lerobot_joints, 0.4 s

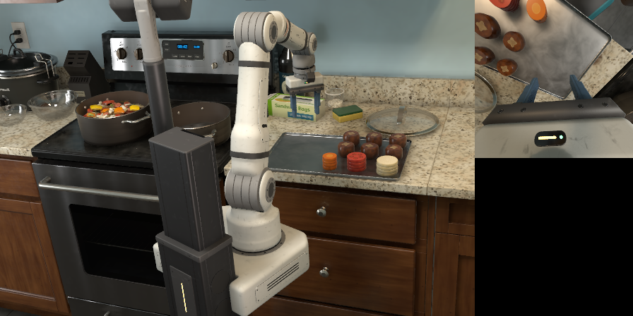R joints -20 12 104 1 63 -37, 500 164 143, -1 1 -100, -84 55 2, 64. Torso joints 461. Base. Camera -996 -1084 923, 62 66 -43, 69 -71 -10
{"j1.pos": -20.0, "j2.pos": 12.4, "j3.pos": 104.4, "j4.pos": 1.0, "j5.pos": 63.5, "j6.pos": -37.2, "grip.pos": 58, "t1.pos": 460.9, "forward.pos": 0.0, "left.pos": 0.0, "turn_left.pos": 0.0}

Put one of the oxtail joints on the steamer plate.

{"j1.pos": -8.1, "j2.pos": 15.5, "j3.pos": 104.9, "j4.pos": 0.7, "j5.pos": 60.0, "j6.pos": -57.4, "grip.pos": 63, "t1.pos": 460.8, "forward.pos": 0.3, "left.pos": 0.0, "turn_left.pos": 0.0}
